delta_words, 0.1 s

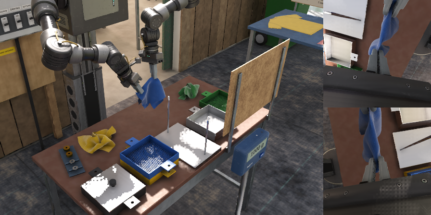R -100 842 1421, 47 85 23, 70 -20 -68, 10. L -31 799 1492, 9 97 -21, -70 22 68, 2. Base. Camera 1049, 0 55 83, 100 -1 0

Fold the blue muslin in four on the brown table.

R right 3 down 2 away 2 tipaway 6 ccw 1 tipright 6 close 4 L left 2 up 13 near 2 tipaway 2 tipright 2 close 2 B500500500
